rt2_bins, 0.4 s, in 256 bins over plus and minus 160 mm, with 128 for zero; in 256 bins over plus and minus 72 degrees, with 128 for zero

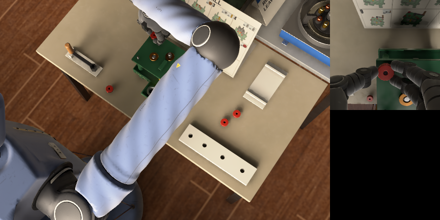R 732 34 980, -1 1 -100, -5 -100 -1, 20, tips 0 -23 176, 15 20 177, -15 20 177. Base. Camera 196 -504 2509, 19 20 -96, 59 -81 -5

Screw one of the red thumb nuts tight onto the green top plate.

0 129 128 128 127 129 51 245 128 127 129 128 128 128 128 128 128 128 128 128
